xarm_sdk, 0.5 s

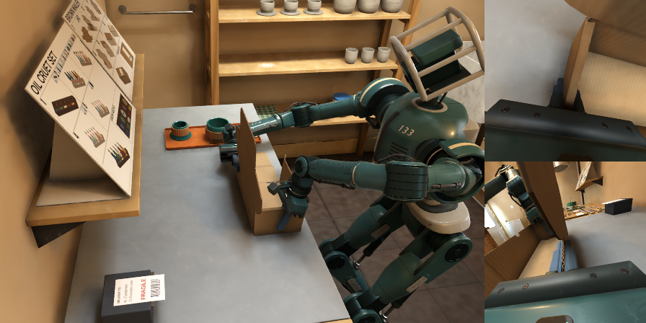R 572 -118 927, 0 100 0, 100 0 0, 2. L 491 129 885, 31 1 -95, 3 -100 0, 10. Base. Camera 779 1032 1728, -15 -82 -55, -99 16 3
right.set_servo_cartesian([572.4, -117.6, 927.0, -79.4, -89.8, -10.4])
right.set_gripper_position(19)
left.set_servo_cartesian([491.2, 129.2, 884.7, 180.0, -18.1, 1.8])
left.set_gripper_position(74)
base.move(0.0, 0.0, 0.0)

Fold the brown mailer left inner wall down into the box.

right.set_servo_cartesian([575.3, -118.1, 925.7, -226.8, -89.7, 136.8])
right.set_gripper_position(0)
left.set_servo_cartesian([492.8, 129.9, 861.5, 180.4, -19.8, 2.2])
left.set_gripper_position(0)
base.move(0.0, 0.1, 0.0)
